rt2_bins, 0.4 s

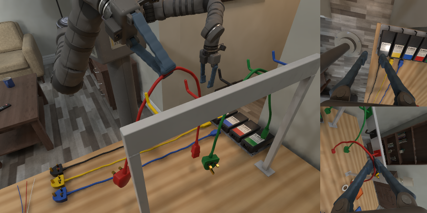R 739 -331 481, 83 3 -56, 55 -23 80, 5. L 541 160 156, 0 -1 -100, 96 -28 0, 40. Camera 995 -589 659, -59 54 -60, 70 71 -5

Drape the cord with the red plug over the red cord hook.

0 138 124 129 128 128 128 255 128 128 128 128 128 128 173
